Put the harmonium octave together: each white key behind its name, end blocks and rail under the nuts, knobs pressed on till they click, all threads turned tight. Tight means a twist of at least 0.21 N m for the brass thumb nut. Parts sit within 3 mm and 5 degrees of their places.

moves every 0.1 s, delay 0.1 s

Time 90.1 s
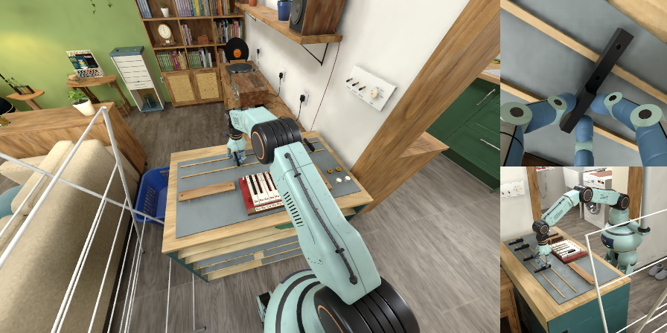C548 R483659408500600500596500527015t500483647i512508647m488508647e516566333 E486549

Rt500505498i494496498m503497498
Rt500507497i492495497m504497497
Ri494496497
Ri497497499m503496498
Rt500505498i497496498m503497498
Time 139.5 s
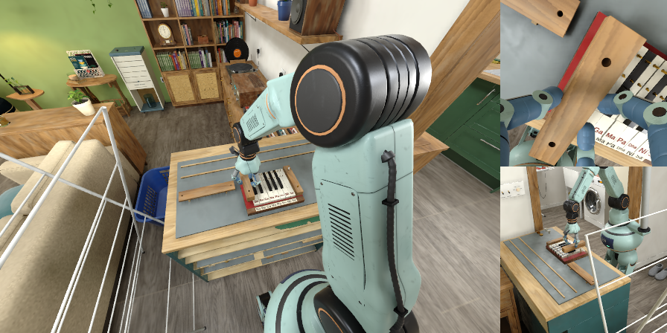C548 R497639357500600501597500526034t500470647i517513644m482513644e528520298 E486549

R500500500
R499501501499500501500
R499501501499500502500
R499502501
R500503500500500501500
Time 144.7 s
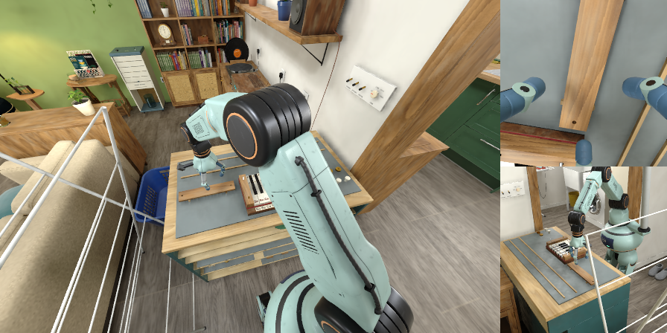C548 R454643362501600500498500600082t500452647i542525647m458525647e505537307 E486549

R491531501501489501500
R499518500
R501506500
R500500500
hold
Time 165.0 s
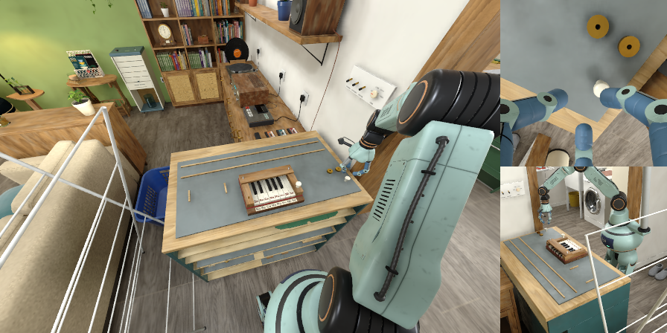C548 R615644376500600500597500526036t500475646i523513647m478513647e579533312 E486549

R505522502
R501510501
hold
R499500499
hold
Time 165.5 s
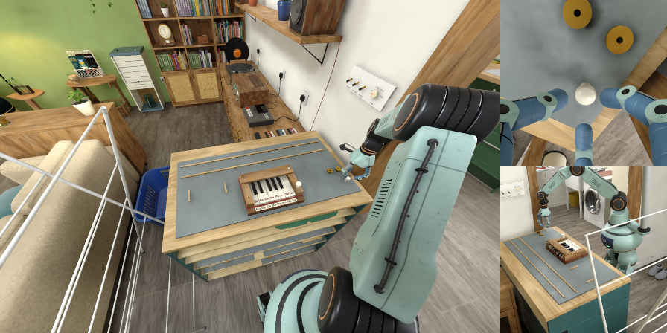C548 R620653377501600501597499526036t500475646i523513647m478513647e583539316 E486549

R500505500t500502500i496498499m504497499
R501515501t500507498i489494496m511494496
R502519501t500500501i499500500m500499500
R501515501t500498501m497502501
R500509500i505503502
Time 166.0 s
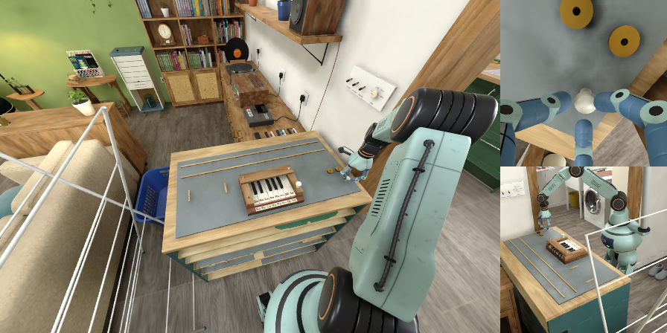C548 R620657377501600501597499526025t500478645i517510645m483510645e584542318 E486549

hold
hold
hold
Rt500505500i496497500m504497500
hold
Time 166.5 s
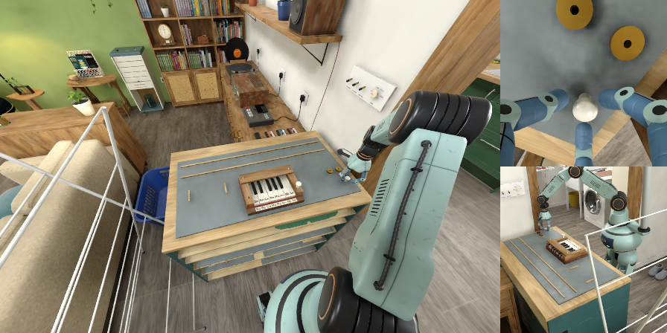C548 R620660378501600501597499526034t500475647i521512647m479513647e584543319 E486549

Rt500506500i495497500m504497500
Rt500505500i495497500m505498500
Rt500505500i495497500m504498500
Rt500506500i495497500m505498500
Rt500504498i495497497m505497497
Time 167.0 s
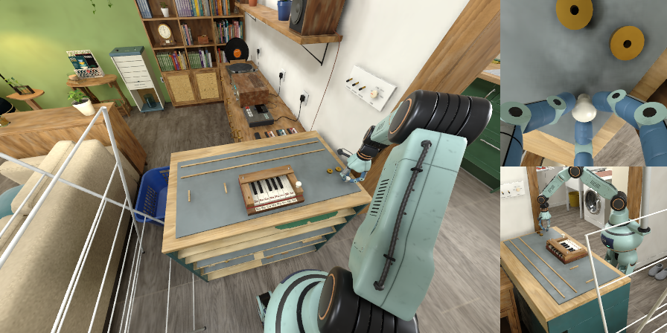C548 R620660378501600501597499526020t500483647i516509648m484509647e584543319 E486549

Rt500507496i490494494m510494494
R500501500500500501500t500511494i485492491m514491491
Ri486493492
Rm513493493
Rt500510495
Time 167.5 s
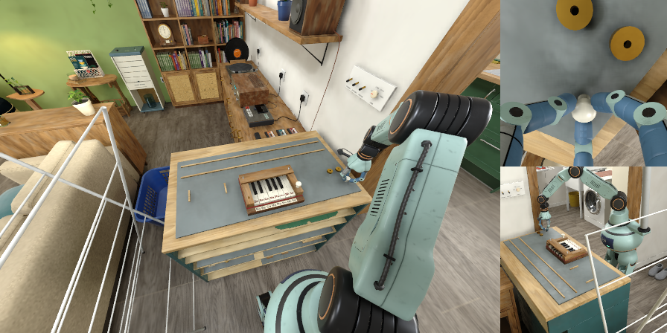C548 R620660378500600501597500526018t500484647i515508646m485508646e585543319 E486549

hold
hold
R501486500t500519489i476487484m523486484
R500470500t500529480i465480469m535479470
R495459499t500533476i461478462m539477463
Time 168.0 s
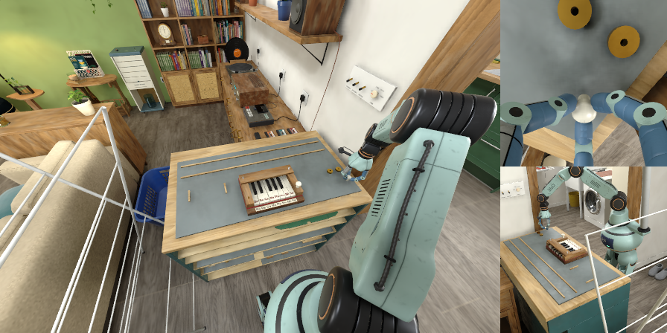C548 R620658377500600501597500526017t500484646i514508646m485509646e584542318 E486549

R487455496i461478462m539477462
R472466492
R459481488
R452492487
R449498486
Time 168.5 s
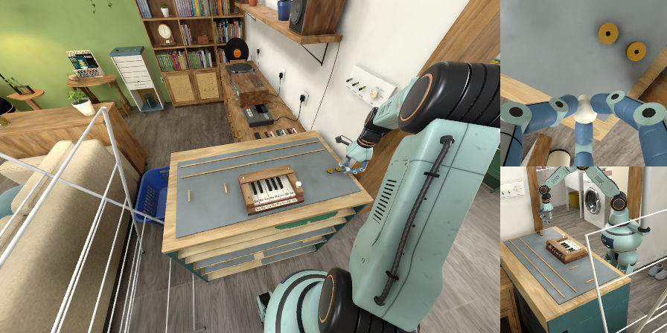C548 R609639374500600501597499526016t500486645i514508645m485509646e575529309 E486549

R449500485
R449500485
R449500486
R449500486
R449500485
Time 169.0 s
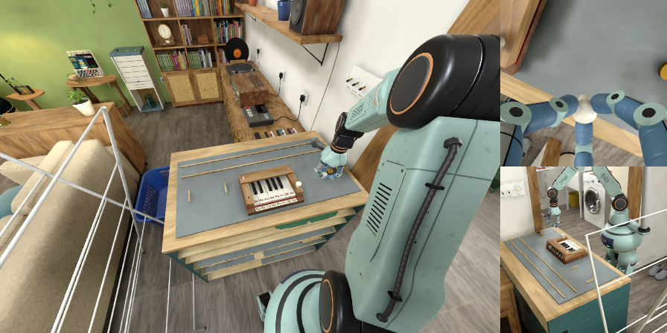C548 R578639366501600501597499526016t500486645i514508645m485509646e561520302 E486549

R450500486
R450500486
R450500486500500500500
R450500486
R450500486
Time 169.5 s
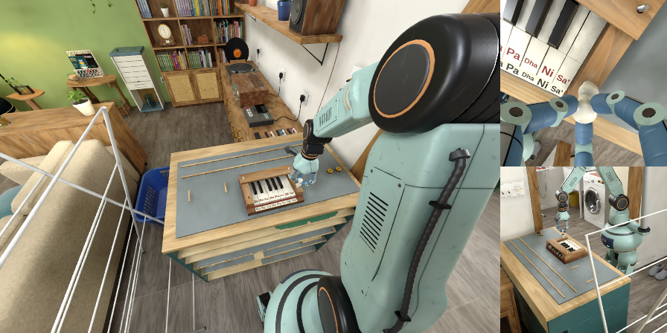C548 R549639358501600502597499526016t500486645i514508645m485509646e549515295 E486549

R450500486
R450500486
R450500486
R449500486
R450500486
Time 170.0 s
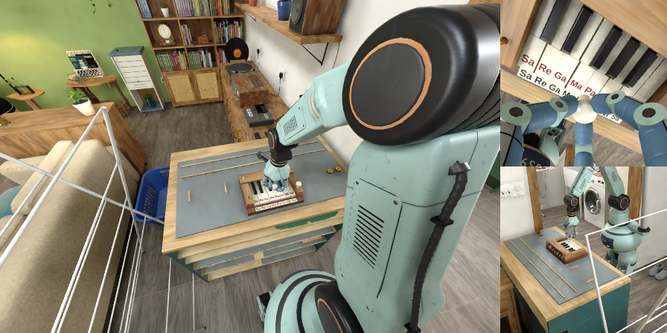C548 R521639350501600502597499526016t500486645i514508645m485509646e539514291 E486549

R451501487
R460504489
R471507492
R486506497t500531478m539477461
hold
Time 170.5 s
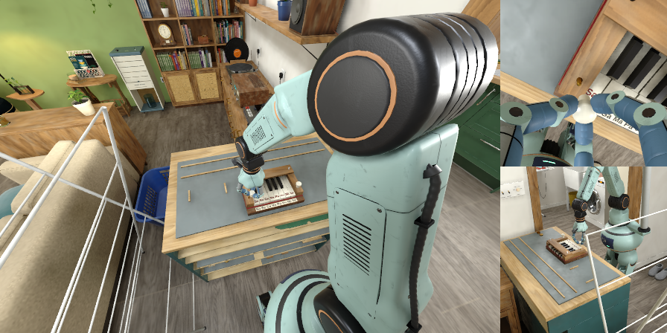C548 R500641344501600502597499526016t500486645i514508645m485509646e531515290 E486549

R500500500
hold
R499500500
R496502503
R493504505
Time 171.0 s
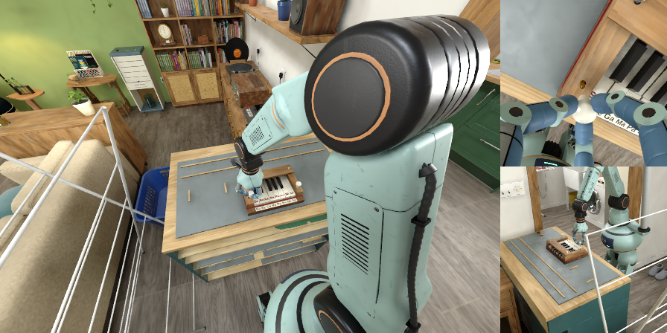C548 R499641344500600501597499526016t500486645i514508645m486509645e530515291 E486549

R495505504
R498506501i460479462
R500506500
R501506500
R501506500
